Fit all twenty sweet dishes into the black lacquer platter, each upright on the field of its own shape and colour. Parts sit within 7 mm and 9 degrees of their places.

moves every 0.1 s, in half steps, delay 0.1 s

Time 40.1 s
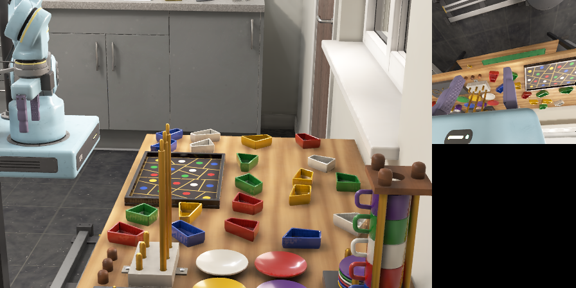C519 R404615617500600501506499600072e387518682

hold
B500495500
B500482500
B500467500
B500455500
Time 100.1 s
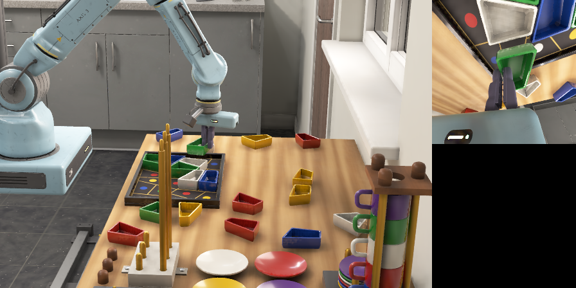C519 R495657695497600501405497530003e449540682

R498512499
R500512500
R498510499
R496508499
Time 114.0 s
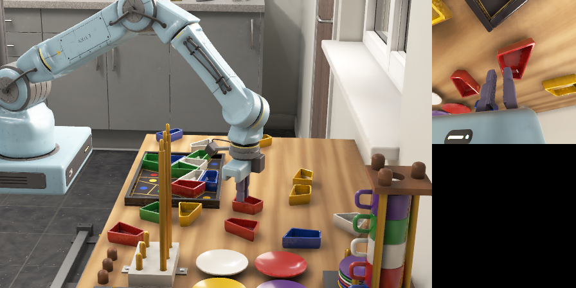C519 R516662623499600500543500590013e460561656

R501526498
R499520498
R499510498
R499504498
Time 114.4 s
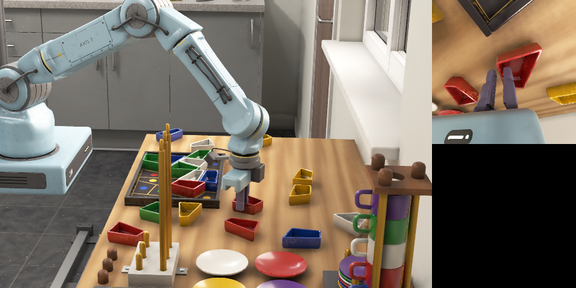C519 R516667622499600500543500590013e462565654

hold
R500500500500500500487
hold
hold
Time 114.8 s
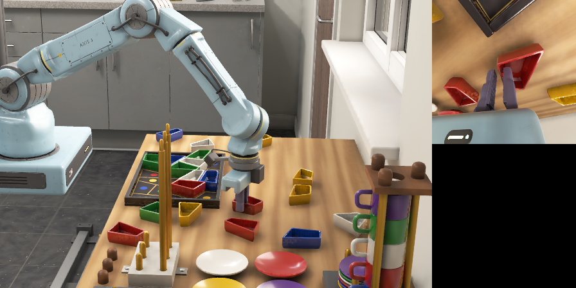C519 R516667622499600500543500590010e462565654

hold
hold
hold
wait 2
R500484500
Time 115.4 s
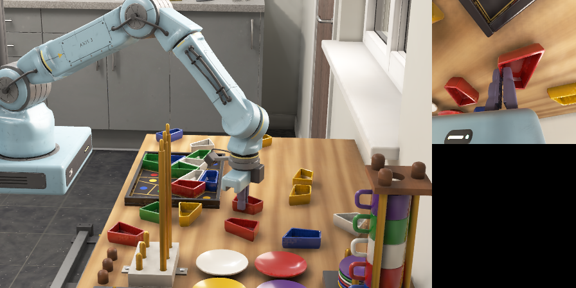C519 R516667622499600501543500590003e462565654

R500468500
R498456499
R495458503500502500500
R486462513500512500500
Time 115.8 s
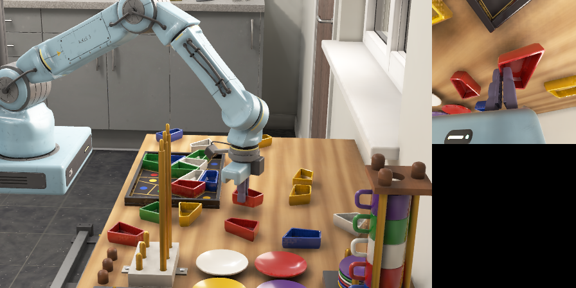C519 R515662622499600500543500590003e460561655

R472472525500524500500
R453482541502542499500
R436492557502556499500
R425498566500564500500
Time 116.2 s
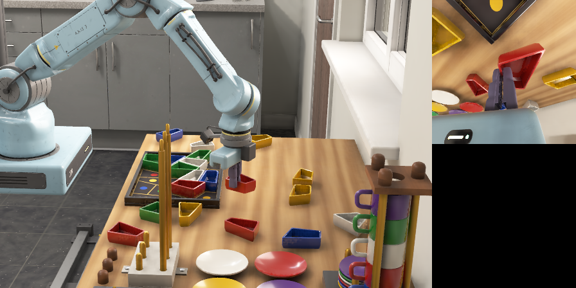C519 R509655627500600501559499581003e456553661

R419500573500570500500e476452570
R417500573502572501500
R417500573502572501500
R420502571500570500500
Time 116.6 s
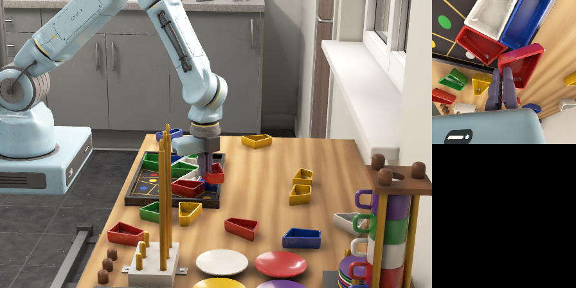C519 R492655643501600501591499541003e450542674

R422504570500568500500
R431506562500560500500
R445506549500548500500
R467506530500530500500
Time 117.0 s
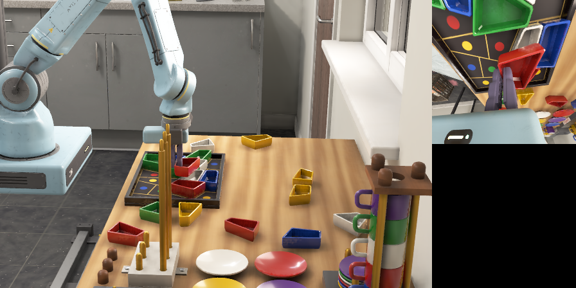C519 R475656657501600500600499492003e444535686

R484504514500514500500
R495502505502506501500
hold
R500500500
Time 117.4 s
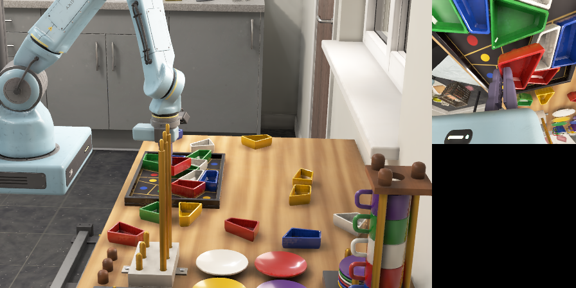C519 R470657661501600500597499477003e442534689

R500500500
R500500500
R500504500
R500510500500498500500
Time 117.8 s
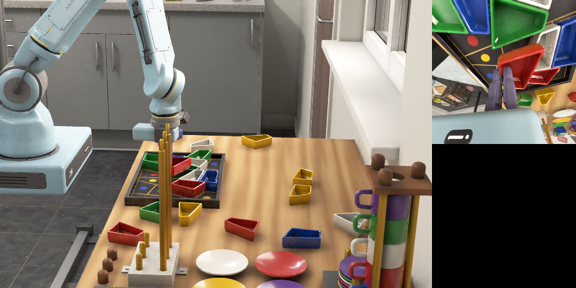C519 R471657661501600500597499477003e443534689

R502512501
R502510501
R502508501
R502510501
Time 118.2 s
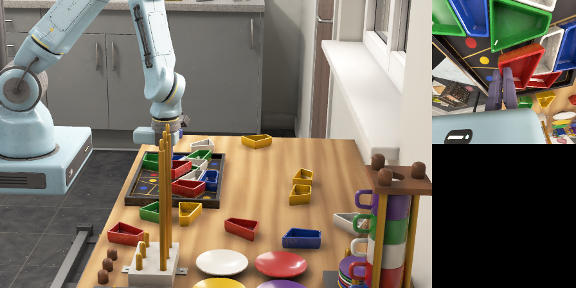C519 R471659662501600500598499478003e444535688

R504510501
R503510503
R503510503
R503510503
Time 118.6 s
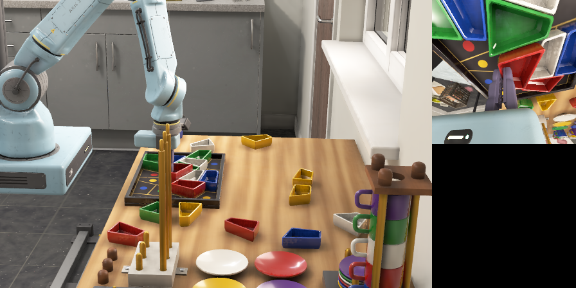C519 R471661662501600500598499478003e446537687

R504510501
R504510501
R502510501
R500510500
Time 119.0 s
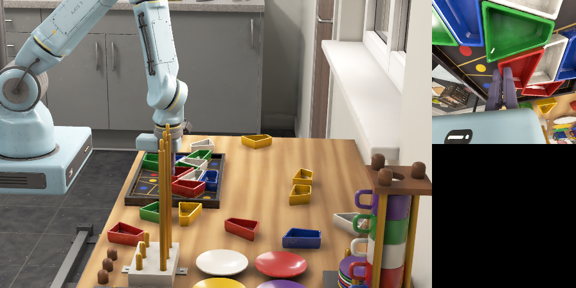C519 R472664662501600500598499478003e448538686

R500508500
R500504500
hold
R500502500500500500510
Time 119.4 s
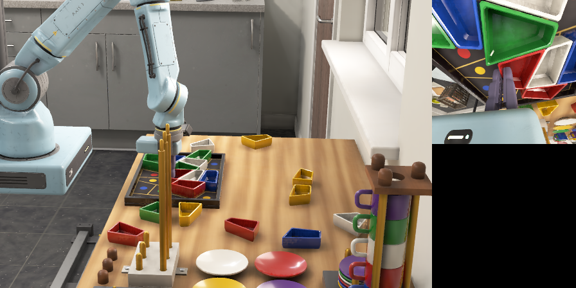C519 R472665662501600500598499478003e449539685

R500502500500500500507
hold
hold
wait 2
R502488499
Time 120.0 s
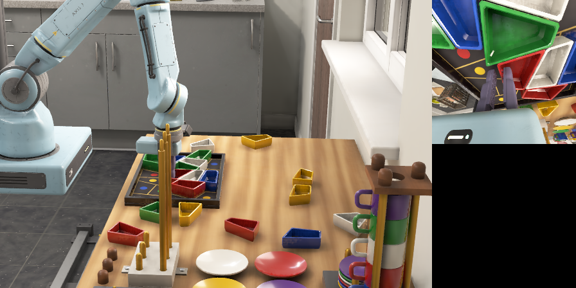C519 R472665662501600500598499478013e449539685

R504476499
R502472501
R503474505500498500500
R509480519500496500500
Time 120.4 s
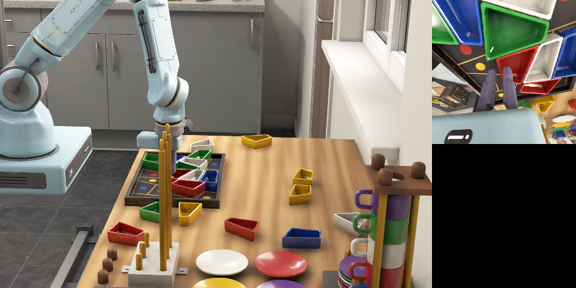C519 R473661662501600500598499478013e446537687

R518486538500492500500
R529494568499484502500
R539500592499480502500
R546502610500478500500
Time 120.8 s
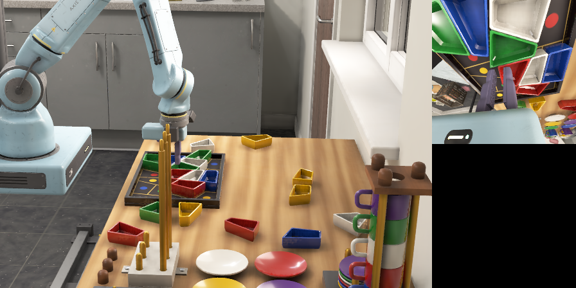C519 R476658670501600500599499485013e445536695

R549500615500476500500
R550500618499474502500
R551502616499474502500
R551504616502474501500
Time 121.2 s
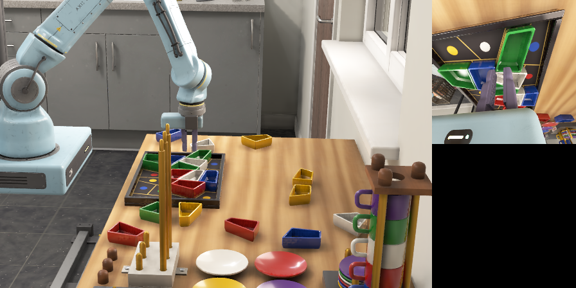C519 R487658695500600500600500502013e445539712

R547506613502476501500
R541510599500480500500
R532510578500484500500
R520506549500488500500
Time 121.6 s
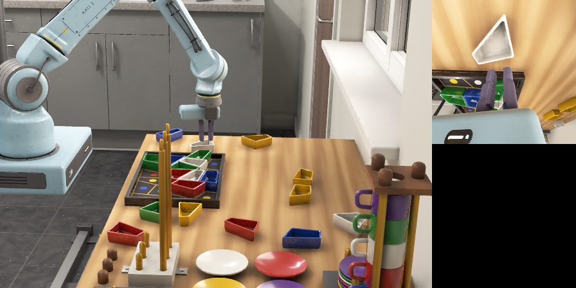C519 R497660719499600500598501520013e446546726

R510504524
R504502507
hold
hold
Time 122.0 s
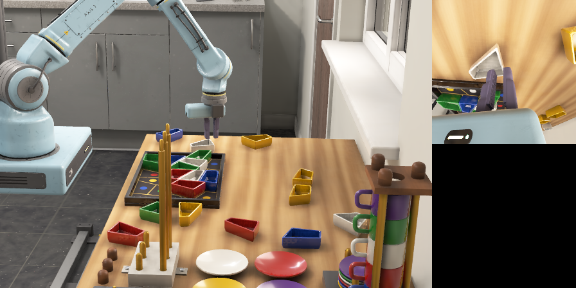C519 R500661726499600500597501525013e446549730

R500500500
R500502500
R500510500
R500520500
R500526500
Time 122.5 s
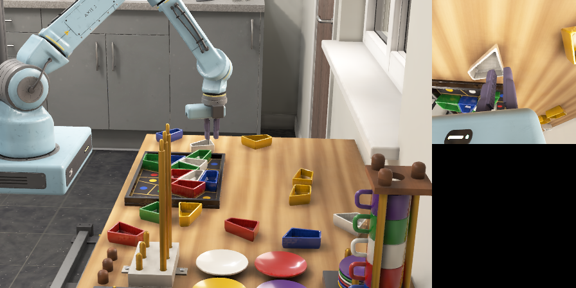C519 R500662726499600500597501525013e447549730

R498526499
R496518499
R496510499
R498504499
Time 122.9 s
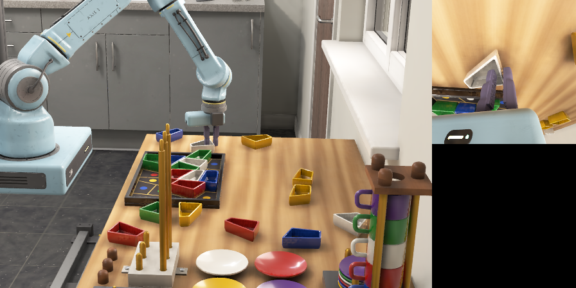C519 R499667725499600500597501525013e449552730

R498502499
R498500499500500500487
R500500500
hold
